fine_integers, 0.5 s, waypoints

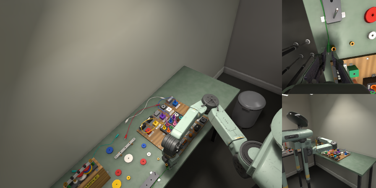R 545 188 44, 2 2 -100, 98 -20 1, 18. Base. Camera 267 515 1129, 53 -42 -73, -72 -68 -14
54487,18802,4437,-24298,-19854,-437,1787,0,0,0

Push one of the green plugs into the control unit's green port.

54787,18746,3039,-24377,-19852,-421,864,-2,-5,-1
